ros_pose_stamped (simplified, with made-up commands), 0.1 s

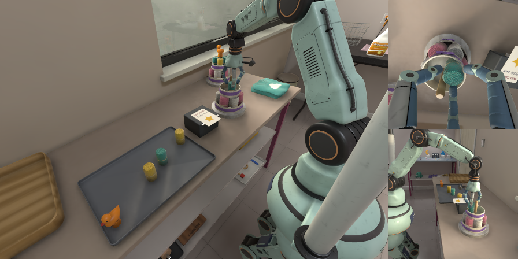R 496 -240 183, -1 0 -100, 36 93 0, 48, tips 0 -32 146, 28 15 146, -27 16 146. Base. Camera 9 504 595, 56 -52 -64, -71 -71 -5
pose: {position: {x: 0.4956, y: -0.2404, z: 0.1828}, orientation: {x: -0.184, y: -0.983, z: 0.000, w: 0.006}}
gripper: {position: 0.0476}
thumb: {thumb_x: 0.0000, thumb_y: -0.0321, thumb_z: 0.1461}
index: {index_x: 0.0278, index_y: 0.0152, index_z: 0.1459}
middle: {middle_x: -0.0274, middle_y: 0.0158, middle_z: 0.1458}
base: {forward: 0.0000, left: 0.0000, turn_left: 0.000}

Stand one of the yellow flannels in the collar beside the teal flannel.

pose: {position: {x: 0.4959, y: -0.2399, z: 0.1946}, orientation: {x: -0.184, y: -0.983, z: 0.000, w: 0.006}}
gripper: {position: 0.0543}
thumb: {thumb_x: 0.0000, thumb_y: -0.0348, thumb_z: 0.1460}
index: {index_x: 0.0305, index_y: 0.0174, index_z: 0.1468}
middle: {middle_x: -0.0303, middle_y: 0.0178, middle_z: 0.1468}
